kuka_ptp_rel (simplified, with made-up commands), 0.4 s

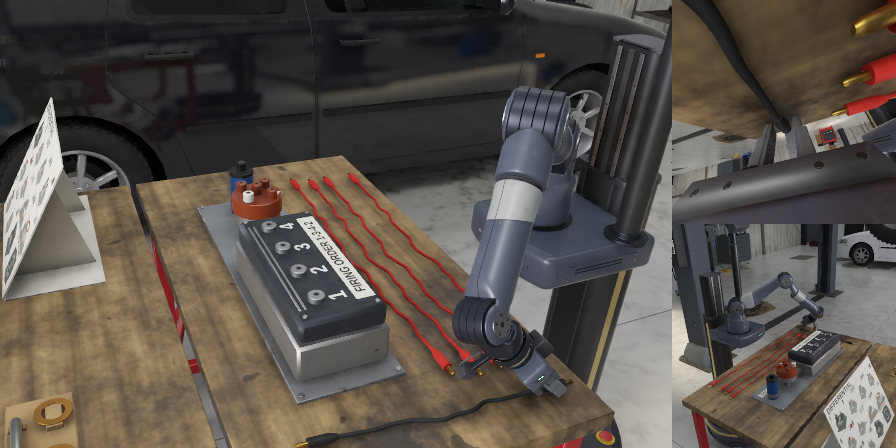R joints -43 69 62 32 84 35, 316 400 18, -71 7 -70, -10 -100 1, 26. Torso joints 508. Base. Camera 1002 1025 779, -36 -80 -49, -92 39 3

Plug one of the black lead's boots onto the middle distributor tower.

PTP_REL {A1 0.02, A2 0.11, A3 -0.12, A4 -0.03, A5 0.08, A6 0.04}
GRIP(0.0)
